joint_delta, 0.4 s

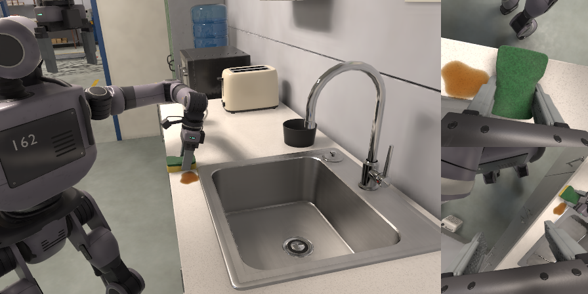R joints 161 -10 -111 53 -15 110 -117, 274 54 1304, 0 0 -100, 0 100 0, 94. L joints 67 78 -64 116 -77 97 -96, 329 344 928, -18 -18 -97, -71 70 0, 55. Torso joints 344. Camera 1002 -413 1426, -52 75 -41, 83 55 -5

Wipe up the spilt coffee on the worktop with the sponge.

R499499499497500501499500 L517393497437472520542499
